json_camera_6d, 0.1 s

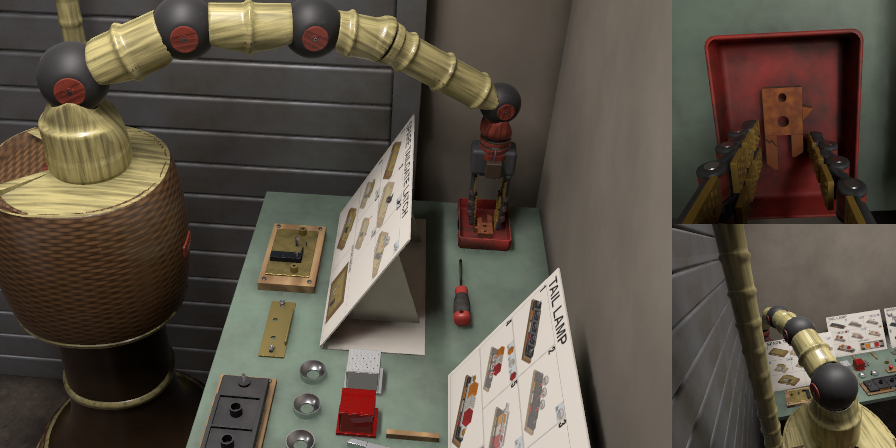R 328 -17 1793, 0 81 59, -99 -7 9, 42. Base. Camera 1078, 0 -80 -59
{"arm": {"position": [0.328, -0.017, 1.793], "rotation": [-0.113, 0.587, -0.802, -0.994, -0.065, 0.092], "gripper": 0.042}, "base": [0.000, 0.000, 0.000]}

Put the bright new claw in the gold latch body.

{"arm": {"position": [0.327, -0.019, 1.791], "rotation": [-0.113, 0.587, -0.802, -0.994, -0.065, 0.092], "gripper": 0.047}, "base": [0.000, 0.000, 0.000]}
